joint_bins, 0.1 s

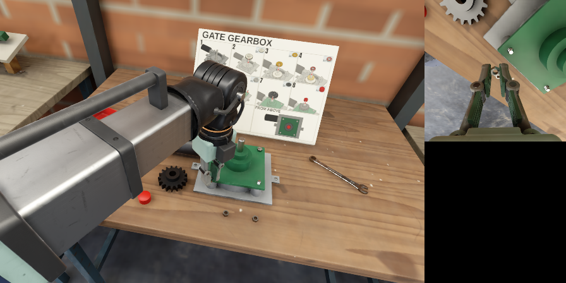R joints -3 90 79 79 0 -90 -75, 665 34 85, 0 0 -100, 98 -21 0, 12. Torso joints 682. Base. Camera 384 -172 512, 59 44 -68, 64 -76 6

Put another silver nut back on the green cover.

127 128 130 130 128 128 88 0 128 128 128 128
